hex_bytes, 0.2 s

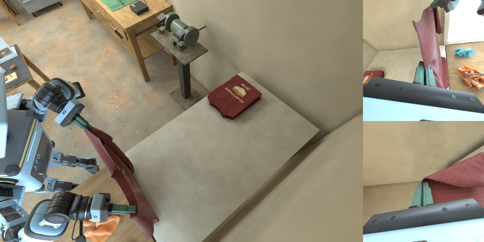R -214 653 25, 92 38 -2, -37 88 -29, 2. L -442 653 335, 69 51 -52, -72 43 -54, 2. Base. Camera 1215, -6 88 48, 100 7 0

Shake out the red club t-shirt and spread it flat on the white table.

71588794F7F58017F9FFF6B37758EE7F47C97F5FF8800800800
